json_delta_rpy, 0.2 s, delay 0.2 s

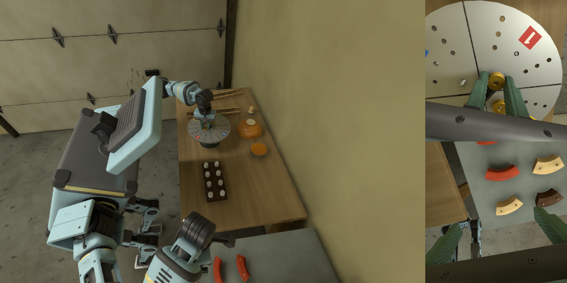R 420 -362 1025, 1 0 -100, 0 -100 0, 110. L 511 301 942, 0 0 -100, -94 35 0, 24. Base. Camera 429 -549 1769, 10 66 -74, 99 -15 0

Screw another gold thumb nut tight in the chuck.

{"left": {"position": {"x": -0.1, "y": 0.0, "z": 0.0}, "rotation": {"roll": 0.1, "pitch": -0.6, "yaw": -25.3}, "grip": 0.00}}
